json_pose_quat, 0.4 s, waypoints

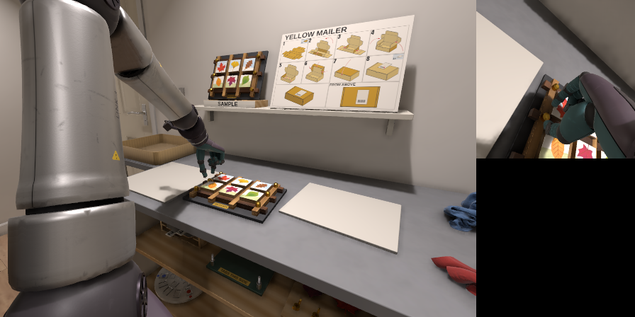R 502 326 887, 0 -1 -100, 98 18 0, 15, tips 15 26 124, 15 67 126, 6 44 75, -10 40 66, -22 39 59. Base. Camera 46 -220 1153, 71 64 -30, 67 -75 -1
{"arm": {"position": [0.502, 0.326, 0.887], "rotation": [0.002, 0.641, 0.768, -0.003], "gripper": 0.015, "thumb": [0.015, 0.026, 0.124], "index": [0.015, 0.067, 0.126], "middle": [0.006, 0.044, 0.075], "ring": [-0.010, 0.040, 0.066], "little": [-0.022, 0.039, 0.059]}, "base": [0.000, 0.000, 0.000]}

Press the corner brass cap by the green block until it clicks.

{"arm": {"position": [0.501, 0.326, 0.884], "gripper": 0.012, "thumb": [0.015, 0.027, 0.124], "index": [0.015, 0.065, 0.126], "middle": [0.006, 0.044, 0.074], "little": [-0.021, 0.040, 0.059]}}
